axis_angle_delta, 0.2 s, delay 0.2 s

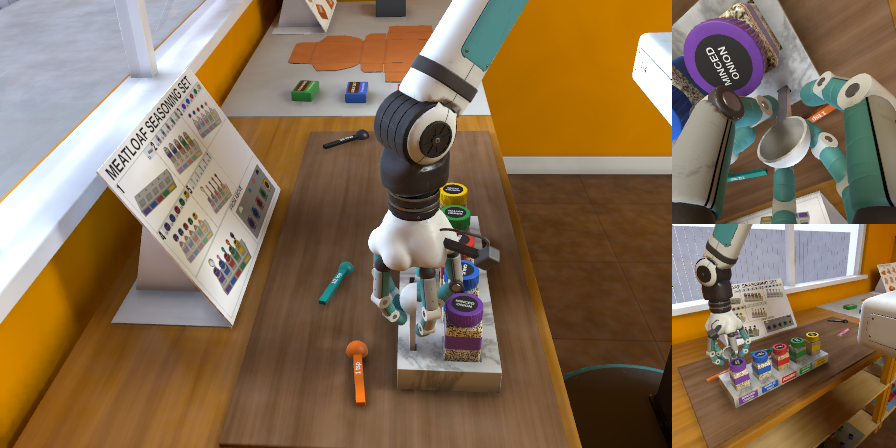R 523 319 112, 0 0 -100, 100 5 0, 20, tips 0 -20 147, 33 -10 147, 11 14 147, -9 13 147, -33 -11 146. Base. Camera 536 989 660, 10 -84 -53, -99 -9 -4

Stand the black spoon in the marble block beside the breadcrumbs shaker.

gripper: 2.7; thumb: 0.0 -0.1 0.0; index: 0.0 0.0 0.0; middle: 0.3 0.5 0.0; ring: -0.3 0.5 0.0; little: 0.0 0.0 0.0
base: 0.0 0.0 0.0
